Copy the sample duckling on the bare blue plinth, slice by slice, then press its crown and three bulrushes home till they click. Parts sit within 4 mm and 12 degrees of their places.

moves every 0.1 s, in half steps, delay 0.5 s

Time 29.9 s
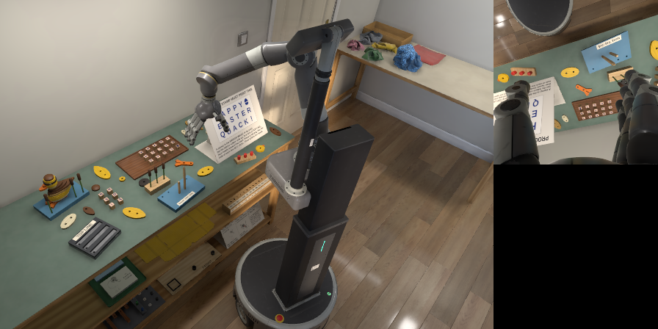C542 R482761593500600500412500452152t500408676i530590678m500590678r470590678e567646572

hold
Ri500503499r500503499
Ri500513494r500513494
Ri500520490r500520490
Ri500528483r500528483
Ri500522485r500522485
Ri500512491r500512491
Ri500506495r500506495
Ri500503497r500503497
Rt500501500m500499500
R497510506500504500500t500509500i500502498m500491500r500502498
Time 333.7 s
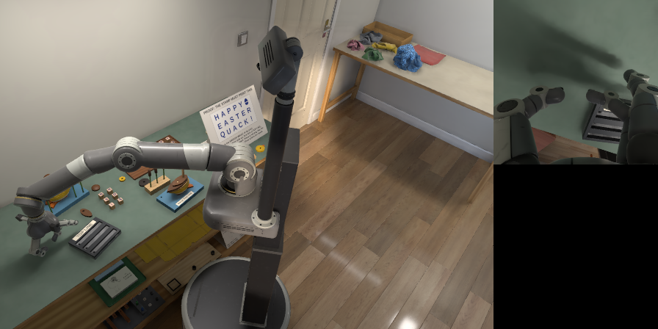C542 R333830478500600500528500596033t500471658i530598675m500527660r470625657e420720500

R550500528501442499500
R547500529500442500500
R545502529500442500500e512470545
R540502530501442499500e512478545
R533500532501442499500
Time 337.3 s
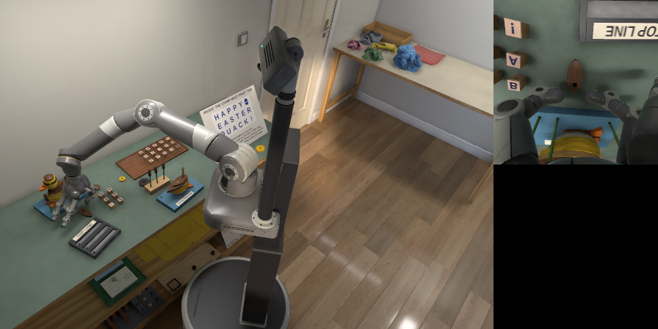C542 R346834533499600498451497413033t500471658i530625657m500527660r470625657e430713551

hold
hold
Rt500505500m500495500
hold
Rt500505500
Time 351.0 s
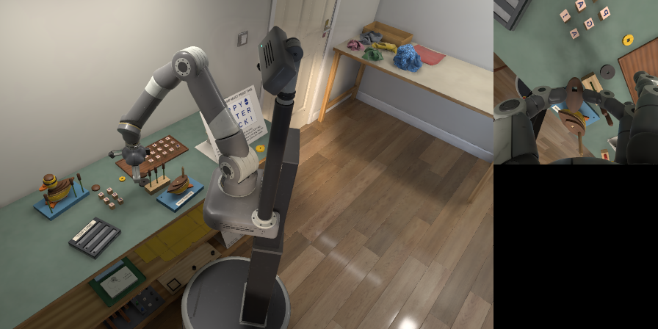C542 R407798557499600503481497598023t500474658i530602673m500521661r470601673e469653546

R535484530500560500500i500497501r500497501
R536484523501560499500
R539484520500560497500
R540486519500560500500
R543490516500562500500
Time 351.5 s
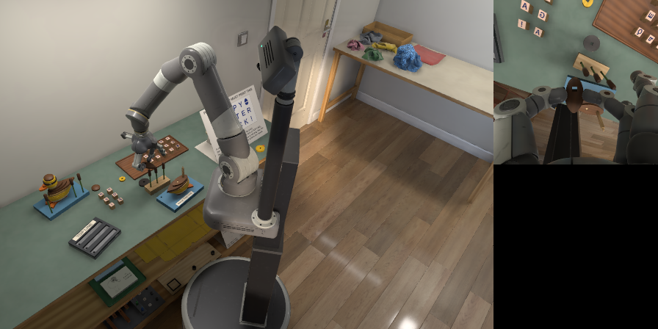C542 R416792568501600503540497592023t500474659i530598675m500521660r470597675e475649544

R544494512500562500500
R545498507500560500500
R548502504501560499500e518490492
R550504503500560497500
R550506500500560500500
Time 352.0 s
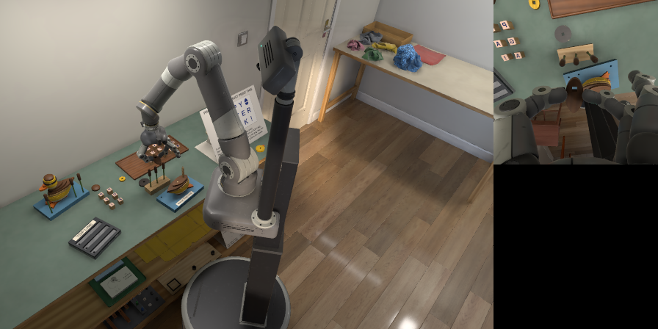C542 R426788574502600502584497554023t500474659i530595676m500520661r470595676e480645540

R548508496500560500500
R548510493500556500500
R544510495501550499500
R537510496500540497500
R528508496500532500500
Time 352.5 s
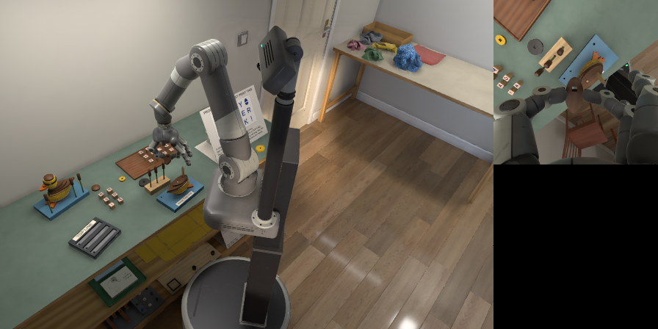C542 R439788576503600500600497497023t500474659i530595676m500520661r470594676e485642537

R520508497500522500500
R513506498500514500500
R507504498
R503500500500502500500
hold
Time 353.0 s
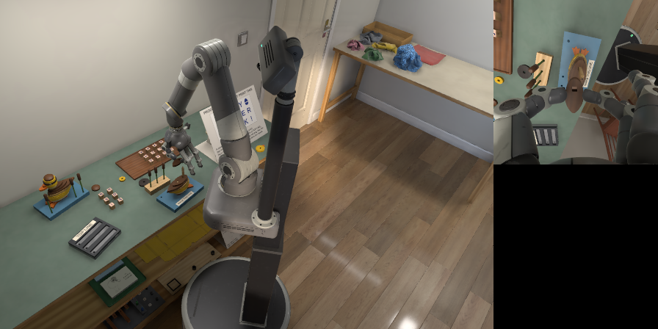C542 R451791575503600499588497452023t500474659i530595676m500520661r470594676e487640534

hold
R500518497503502497500
R501532496507504496500
R500524497
hold
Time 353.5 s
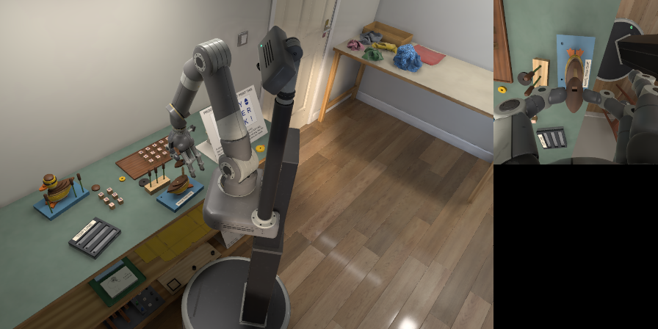C542 R453792574502600498582497443023t500474659i530595676m500520661r470594676e488640534

R503500500
hold
hold
R500504500
R501508501e487504496
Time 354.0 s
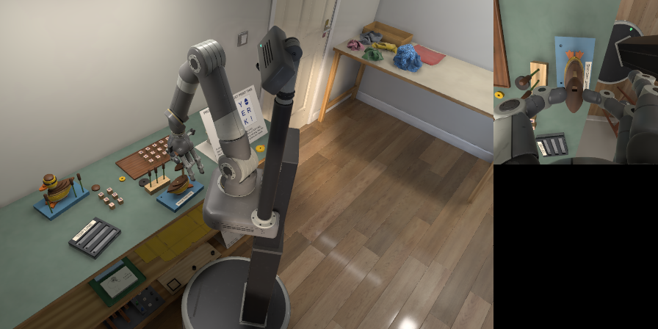C542 R453796574504600501581497442023t500474659i530595676m500520660r470594676e484642535

R501510501
R499510501
R499510499
R500508497e484504493
R500508497
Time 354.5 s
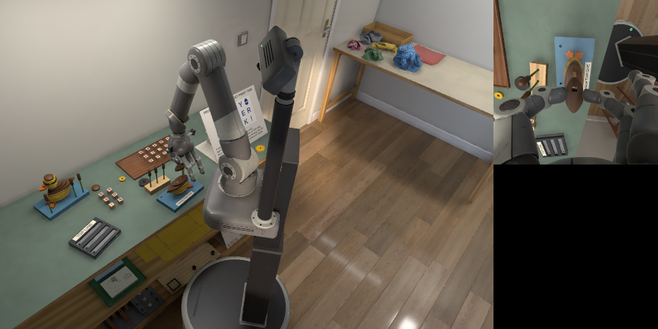C542 R454797574504600501581498442023t500474659i530595676m500520660r470594676e484642535

R499508499
hold
hold
R500500500
hold
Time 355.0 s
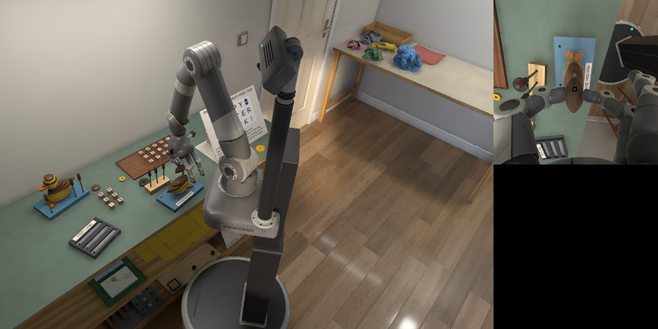C542 R454800574504600501581497442023t500474659i530595676m500520660r470594676e480643535

Rt500515492m500479489
R500506500
R500514500499500501500
R500524500e479514513
R501532501e469518512
R500534500
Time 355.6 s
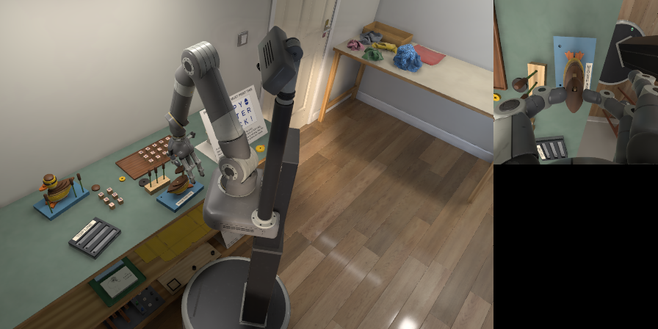C542 R454800574504600502581498442023t500474659i530595676m500520661r470594676e479644535

R500534500
R500534500
R500532500
R500524500
R500514500
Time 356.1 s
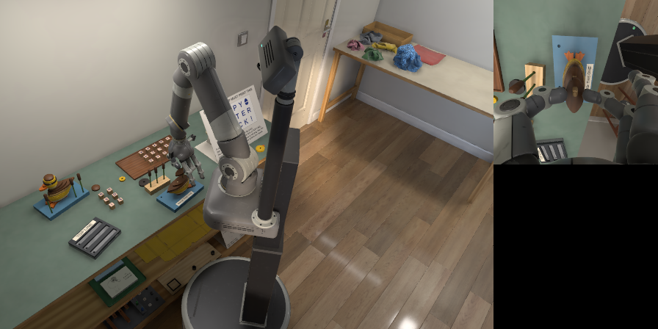C542 R454805574504600501581497442023t500475659i530595676m500521661r470594676e474647538

hold
hold
hold
Rt500511494m500483491
Rt500504498m500494497
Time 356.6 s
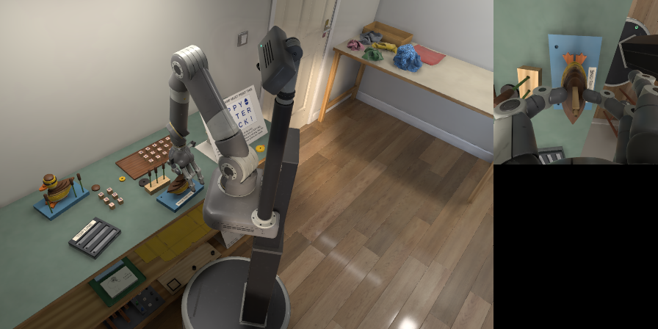C542 R454814574504600501581497442023t500475659i530595676m500521661r470594676e468652544

Rt500499500m500501500
Rt500498500m500502500
R500502500t500496500m500504500
Rt500494500i500504498m500507500r500504498
R500500500t500496500i500515492r500515492
Rt500498500i500517491m500503499r500520489
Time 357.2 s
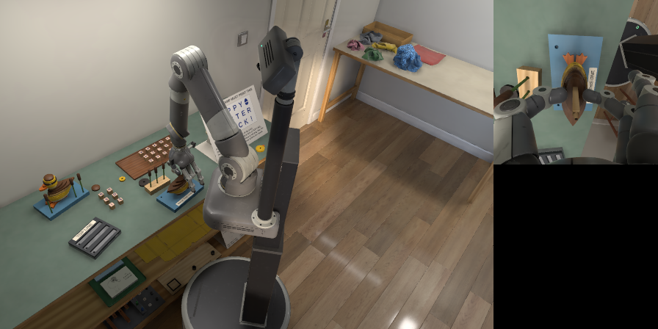C542 R454815574503600501581498442023t500475659i530595676m500521661r470594676e468653544

Ri500520487r500520488
Rt500501500i500516489r500516489
Ri500511491r500510492
Ri500506495r500506495
Ri500502498r500503497
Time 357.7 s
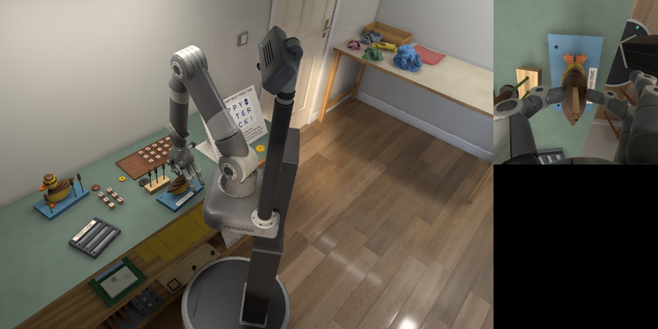C542 R454815574503600501581498442034t500470658i530600674m500527661r470599674e468653544

Ri500505496r500503497
hold
R500496500i500503497m500499500r500504497
R499476499
R496454496r500503497
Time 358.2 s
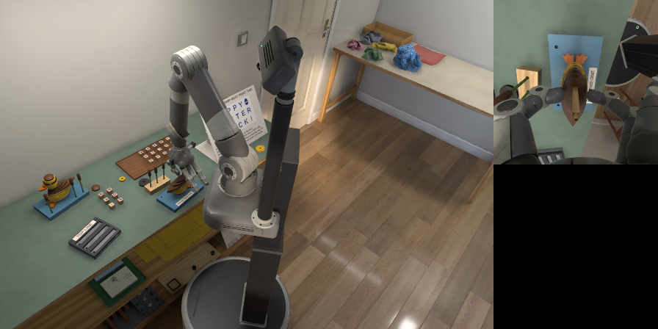C542 R454815574503600501581498442034t500470658i530621660m500527660r470622660e468653544

R486436492r500501499
R473428485
R444444472499496499500
R420470460499494499500
R404492456499494499500
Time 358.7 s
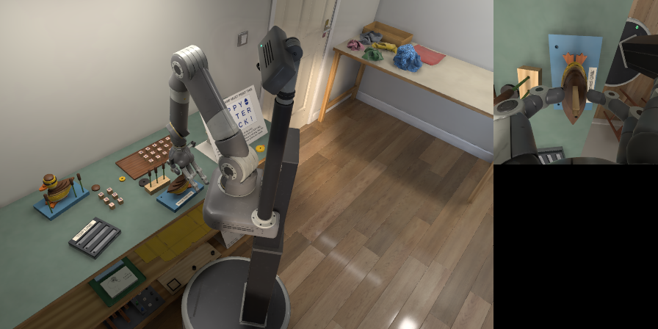C542 R454813574503600501581498442033t500471658i530624657m500527660r470624658e469651543

R400502460497494500500e447522460
R399504467499494501500
R395504477499494501500e444532472
R397504496499494501500e442536483
R397504512499492501500e445540497
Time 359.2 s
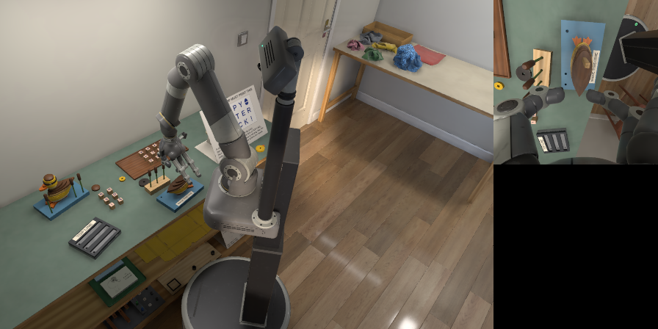C542 R442798568503600501583498444033t500471658i530624657m500527660r470625657e474645528

R399504531499492501500
R406504546497494503500
R414504562500494503500
R421506571500494503500
R427510577500494503500
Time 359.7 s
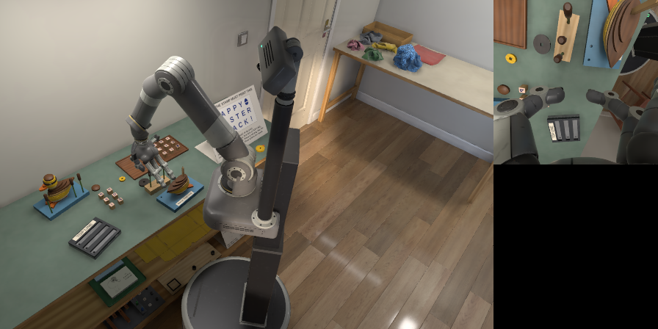C542 R414799560504600500586497448033t500471658i530624657m500527660r470625657e458653520

R433520577500494503500
R447544568
R462570552500498503500
R477584530
R490584513e481554526
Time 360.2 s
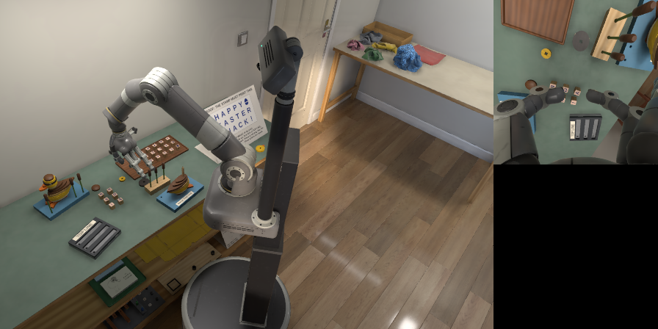C542 R389800574504600499589496454033t500471658i530624657m500527660r470625657e444667527

R499570504
R503556503
R501540499501500501500
R501526499
R500510500
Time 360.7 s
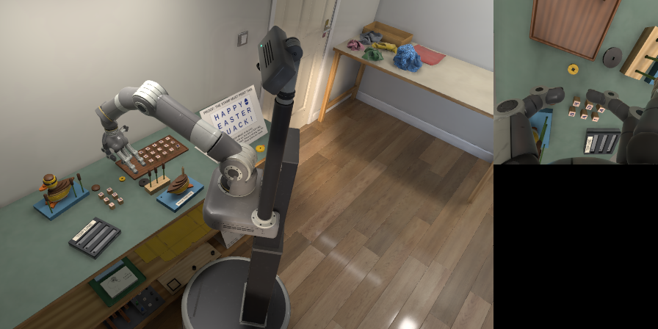C542 R375814589504600498590496457033t500471658i530624657m500527660r470625657e434687538

hold
R500500500
hold
R501504499
R501524496
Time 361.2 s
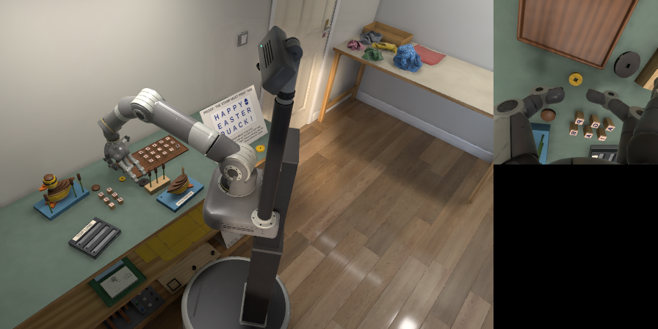C542 R375828590503600499590496457033t500471658i530624657m500527660r470625657e431696541

R500546492
R500550492
R500542497501498501500
R501528501
R501518501
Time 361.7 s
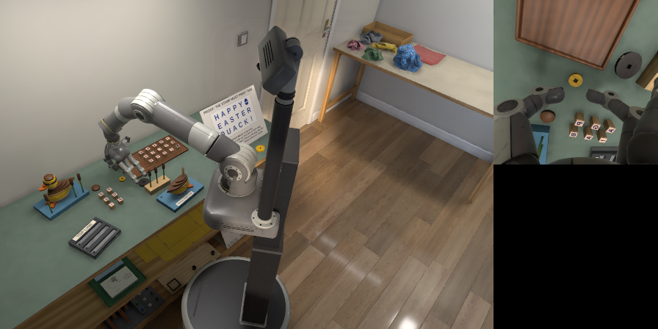C542 R375829590503600499590497457033t500471658i530624657m500527660r470625657e431696541

hold
hold
hold
hold
Rt500504500m500496500
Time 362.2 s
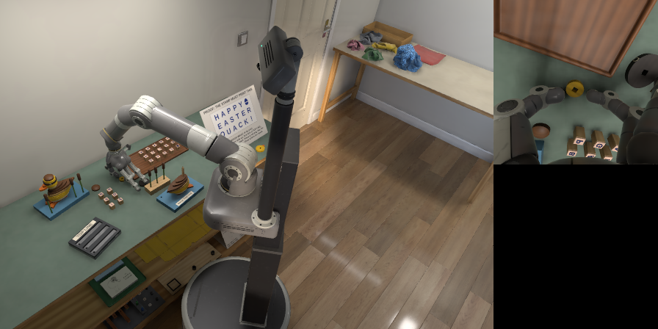C542 R375840589503600499591497458033t500471658i530624657m500527660r470625657e428704542

Rt500505500m500495500
Rm500495500
Rt500504500m500495500
Rm500495500
Rt500498500m500499500
Rt500500498i500498502m500497498r500498502
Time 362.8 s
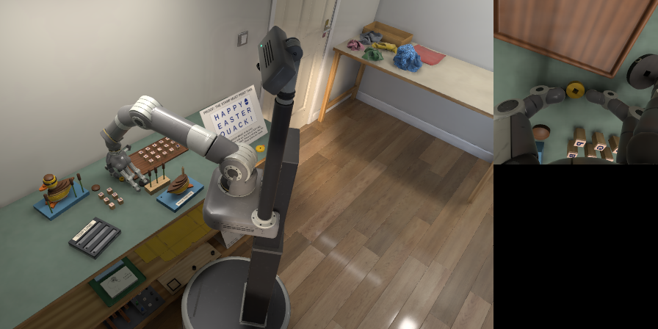C542 R375841589502600499591497458030t500472658i530624657m500525660r470625657e428704542

Rt500501498i500493506m500495497r500493506
hold
Rt500503499i500492506m500495498r500492506
Ri500492506r500492506
Ri500492506r500492506
Ri500492506r500492505
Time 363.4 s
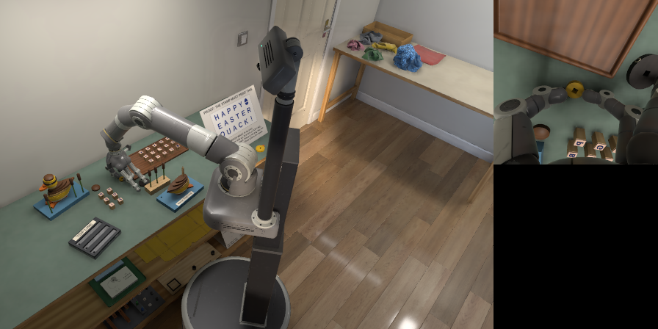C542 R375841589503600499591497458022t500475658i530624658m500520660r470624657e428704542

R500502500499500501500t500504499m500494498r500492505
R500496500t500506497i500492506m500491496r500493504
R500486500t500507497m500490495r500492505
R499472499t500508497i500492505m500489495r500492504
R499458499t500507497i500492505m500490496r500493503
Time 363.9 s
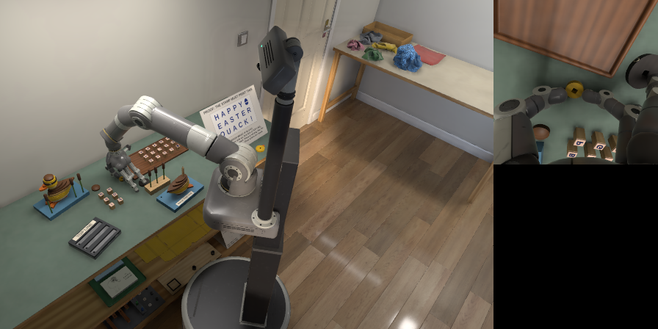C542 R375841589503600499591497458022t500474658i530617663m500520660r470612667e428704542

R499438501t500504498i500492505m500493497r500495502
R501422501i500493504m500494497e518446492
R503406500i500496502r500501500e524436489
R507398498t500505498m500492497r500500501e528432485
R518396495501498499500i500497501m500491496r500499501e534428482
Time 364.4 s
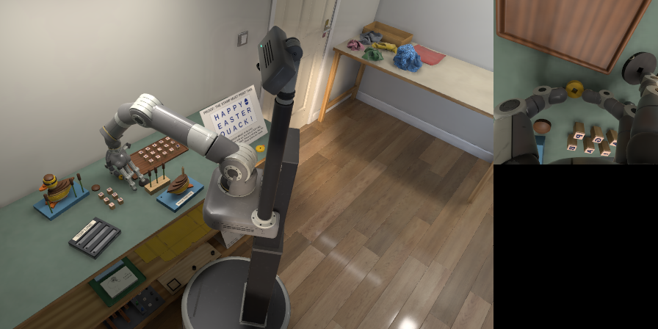C542 R375836589503600499591497458022t500475658i530608670m500520660r470600674e429702542

R537402493500496497500t500506497i500496501m500490495r500497501e541424481
R562418490499492499500t500507497i500496502m500489495r500499500
R582436487499490499500i500497501m500488494r500499500
R597456482500488497500i500498501
R603470482500488497500
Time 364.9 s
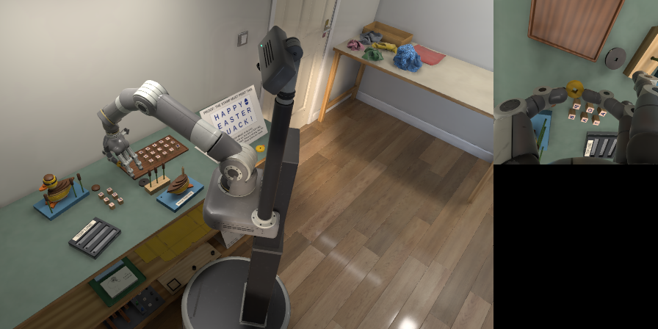C542 R376812589502600499591498458022t500475658i530601674m500520661r470598675e434686539

R604478480499488499500r500499500
R606480482499488499500
R608482482500488497500
R608486482500488497500
R607496480500488497500e564462497
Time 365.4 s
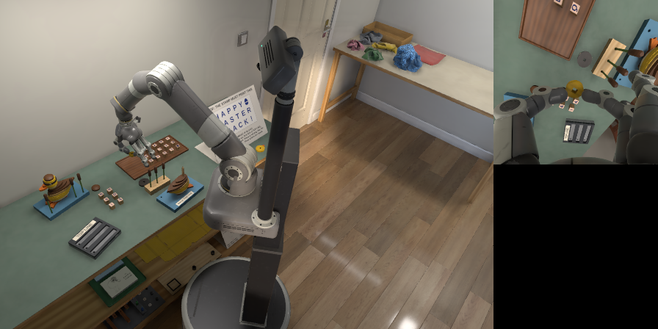C542 R397794585502600500594498466022t500475659i530595676m500520660r470595676e449664533

R606506482500488497500
R597514485499488499500
R584518484499490499500
R568520487500492497500
R554518490500494497500
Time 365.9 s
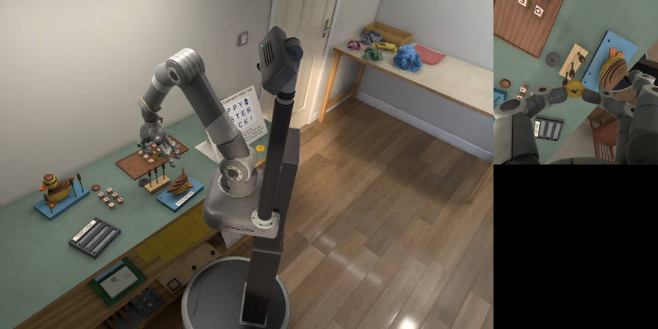C542 R426789580502600500597498477022t500475659i530595676m500519660r470594676e467649529

R538514495500496500500
R525508497500498500500i500499500m500490495
R511504497t500505498m500493497
R501502499t500504498i500501500m500495498r500502500
R500500500i500504499r500504499
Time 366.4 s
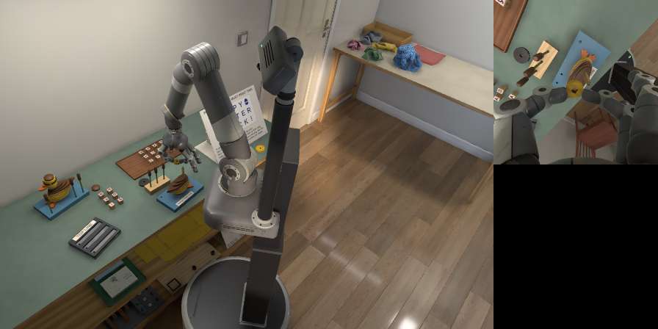C542 R449794575502600500599498487022t500475659i530595676m500519660r470594676e479643530

Ri500504498r500504498
Ri500503498m500494497
hold
R500504500
R503510500501498499500
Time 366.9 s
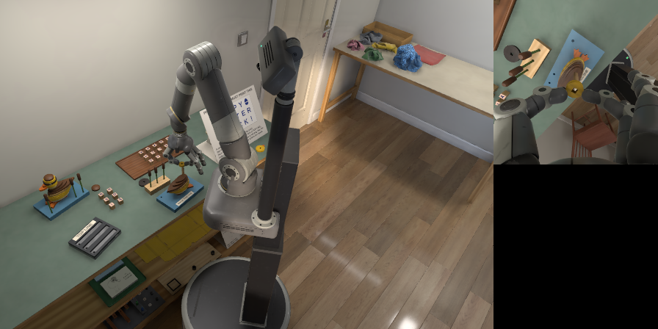C542 R454795574502600500599498489022t500475659i530595676m500520661r470596676e480642531

R503512500
R500512500i500501500r500501500
R500512500
R501510499
R500508497
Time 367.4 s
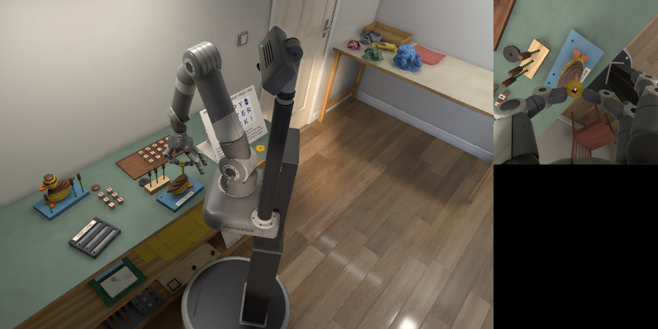C542 R454796575503600500599497489022t500475659i530599674m500520661r470599674e480642531

R501508499
R500508500i500499501m500493497r500499500
Rt500505497i500497501m500492497r500497501
Rt500506497i500496502
Rm500491496r500497501
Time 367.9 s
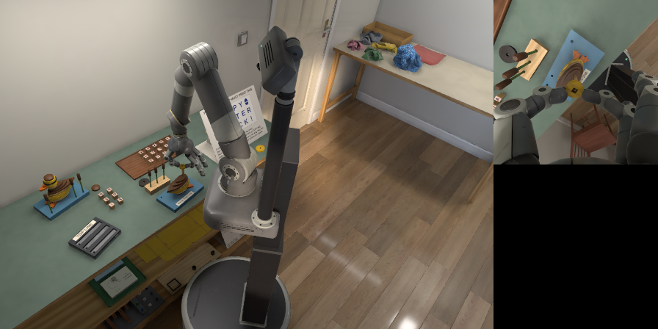C542 R454799574503600501599497489022t500475658i530600674m500520660r470600674e478644532

Rt500507497i500498501m500489495r500498501
R499504501i500498501m500488495r500498501
R499510501
R499522501500502500500
R499534501
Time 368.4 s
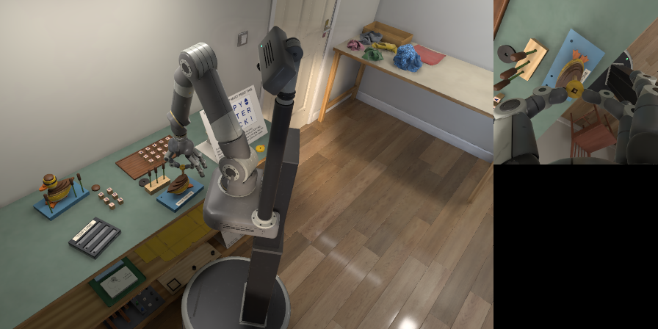C542 R454800574503600501599497489022t500475658i530597675m500520660r470597675e477644533

R499542501
R499542501
R500534500
R500522500
R500510500
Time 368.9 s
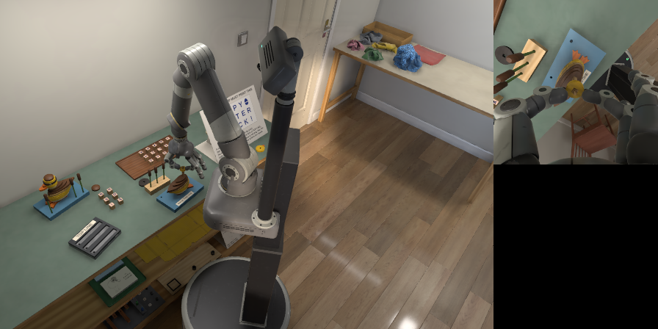C542 R455803574503600501599497488022t500475658i530595676m500520661r470595676e475646535

hold
hold
Rt500504498m500494497
Rt500500499m500499500
Rt500498500m500502500
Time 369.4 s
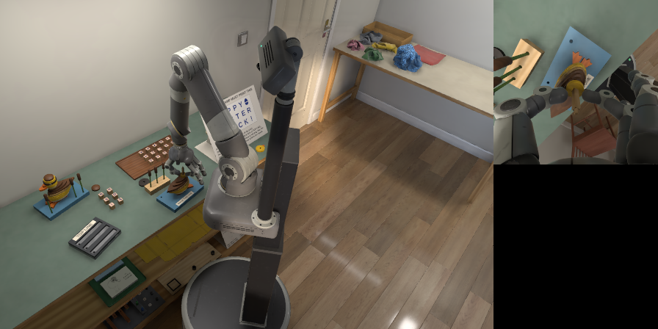C542 R454812574503600501599497488022t500475658i530595676m500520661r470595676e469651541

Rt500497500m500503500
Rt500495500i500502499m500506500r500502499
Ri500514492m500507500r500514493
R500500500i500517491r500517491
Rt500499500i500516490m500502499r500516490
Ri500516489r500516489
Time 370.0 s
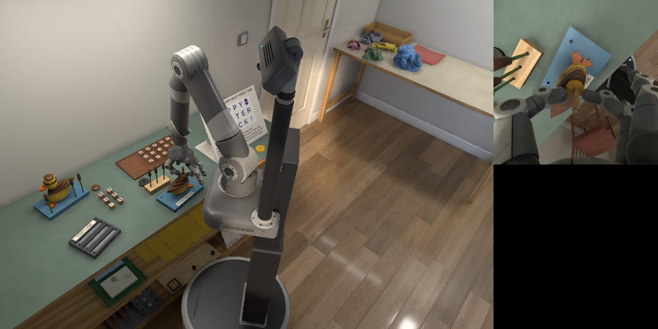C542 R454812574503600501599497488023t500475658i530595676m500521661r470595676e469651541

Ri500513490r500513490
Rr500509493
Ri500504496r500503497
Ri500502498r500505496
hold
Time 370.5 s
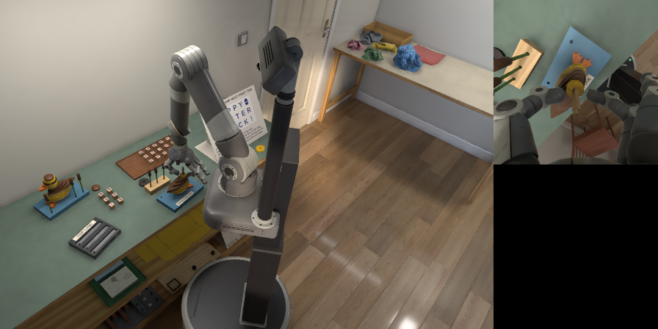C542 R454812574503600501599497488034t500470658i530612667m500527660r470612666e469651542

Rr500503497
R500488500499500501500
R500466500
R501442501500500503500
R500424500
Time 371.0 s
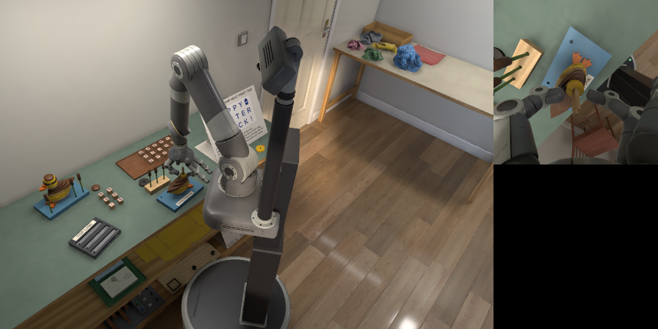C542 R454812574503600501599497488034t500470658i530624658m500527660r470623659e469651542

R501414499499500501500e567456450
R501414499499500501500e572460456
R500424500
R500438500
R499454499
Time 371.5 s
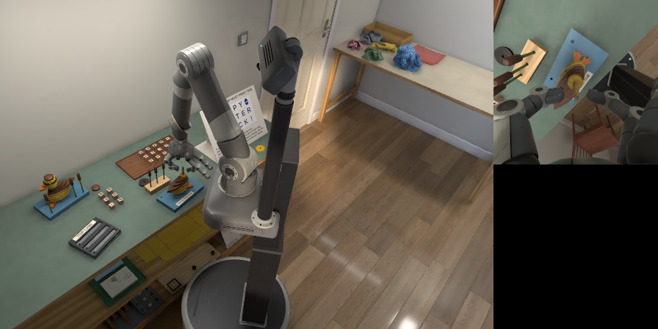C542 R454803575501600500599499488034t500470658i530624657m500527660r470624657e474647537

R500468500
R499482501
R499494501
hold
R500500500
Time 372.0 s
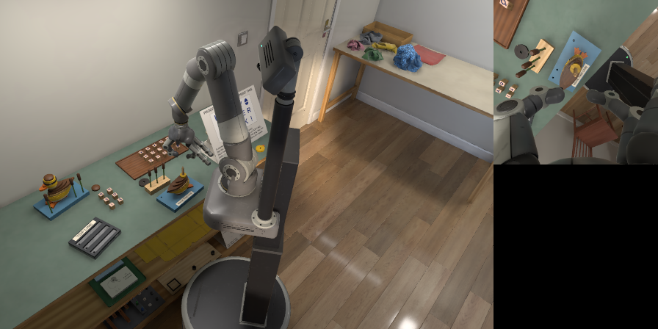C542 R454783574500600500599500488034t500470658i530624657m500527660r470624657e492637525

hold
B501500505
B501500519
B500500537
R500500497 B500500551
B500500556
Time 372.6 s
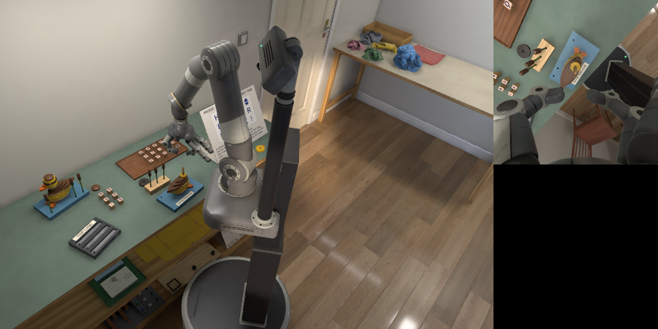C542 R454779574500600500599500488034t500470658i530624657m500527660r470624657e495636523

R499500499500498500500 B500500554
B500500544
B500500528
R501500501 B499500510
R502500504 B493500500
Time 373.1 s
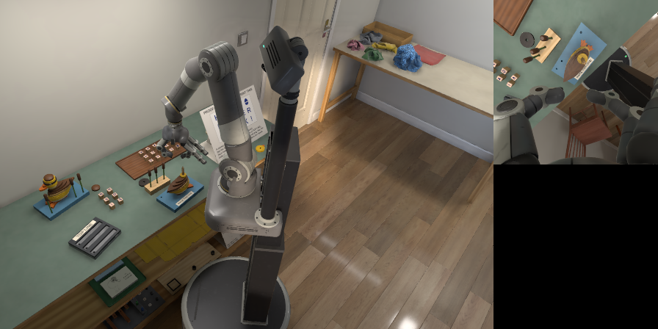C542 R448779566500600500600500498034t500470658i530624657m500527660r470624657e494636520

B483500498
B473500499
B465500500
B457500500
B449500500
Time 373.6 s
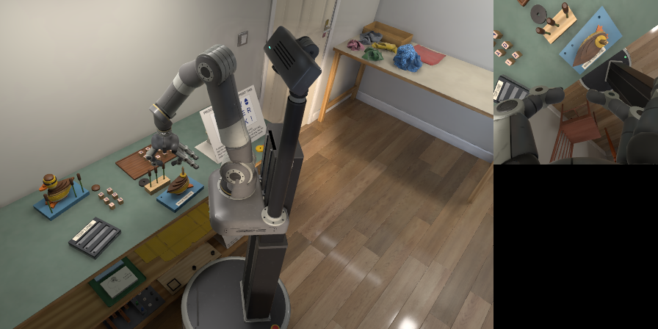C542 R441779554500600500599499513034t500470658i530624657m500527660r470624657e493636514

B443500500
B438500500
B435500500
B433500500
B432500500
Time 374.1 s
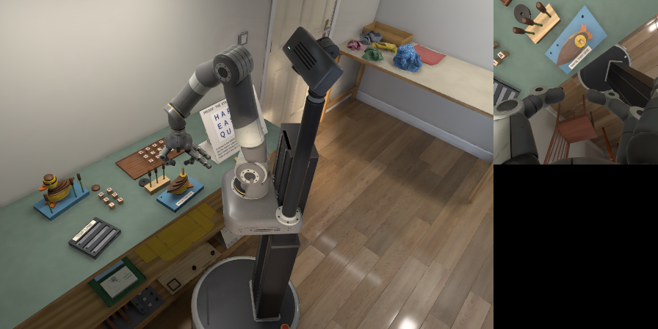C542 R457779557501600500599499512034t500470658i530624657m500527660r470624657e508636517

B433500501
B436500501
B440500500
B445500500
B451500500
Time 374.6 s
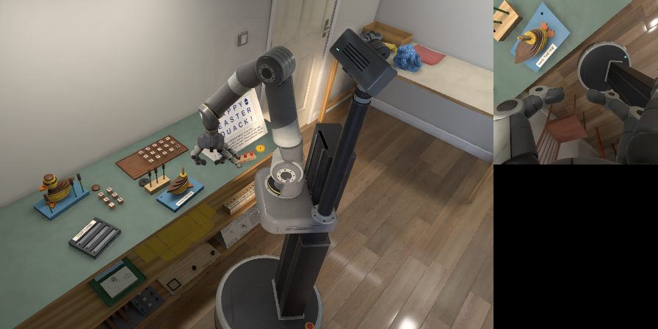C542 R491779561500600500599500512034t500470658i530624657m500527660r470624657e542636520

B458500500
B467500500
B477500500
B486500500
B495500499
